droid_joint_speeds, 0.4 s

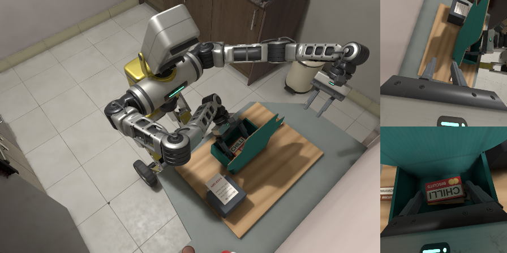R joints 106 -2 -103 116 -123 90 118, 387 77 64, 70 5 -71, 7 -100 0, 103. L joints 104 37 -62 48 -71 112 -61, 535 254 278, 2 -56 -83, -100 -5 0, 36. Torso joints 222. Base. Camera 657 -406 1025, -41 35 -84, 68 73 -3

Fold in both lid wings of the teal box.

[0.01, 0.01, 0.02, 0.01, 0.01, 0.01, 0.00, 0.05, 0.00, 0.00, 0.00, 0.00, 0.00, 0.00, 0.00, 0.67, 0.000, 0.000, 0.000, 0.000]
